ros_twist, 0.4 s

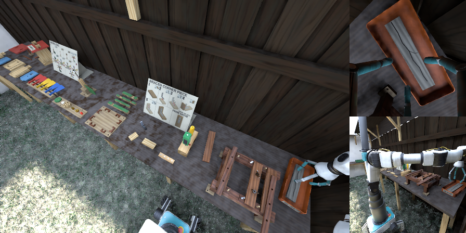R 684 -534 96, 1 0 -100, -93 -37 -1, 80, tips 0 -45 200, 42 24 200, -39 22 199. Base. Camera 160 25 988, 49 29 -82, 50 -87 -1

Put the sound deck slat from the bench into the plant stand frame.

twist: {linear: {x: -0.006, y: 0.161, z: 0.148}, angular: {x: -0.01, y: 0.01, z: 0.11}}
gripper: {position: 0.085}
thumb: {thumb_x: 0.000, thumb_y: -0.009, thumb_z: 0.000}
index: {index_x: 0.005, index_y: 0.006, index_z: 0.000}
middle: {middle_x: -0.008, middle_y: 0.006, middle_z: -0.001}
cmd_vel: {linear: {x: 0.000, y: 0.000}, angular: {z: 0.000}}
